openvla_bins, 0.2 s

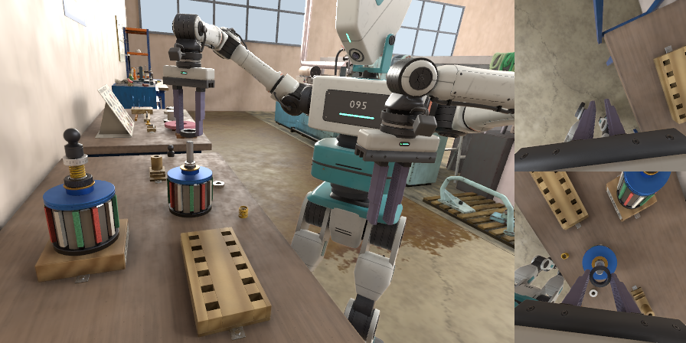R -189 -116 829, -6 94 34, -95 -16 26, 49. L 240 88 578, -6 94 33, -100 -3 -9, 22. Base. Camera 419, 6 -94 -33

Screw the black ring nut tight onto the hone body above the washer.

128 133 127 127 124 125 88 128 128 128 128 128 128 43 128 128 128
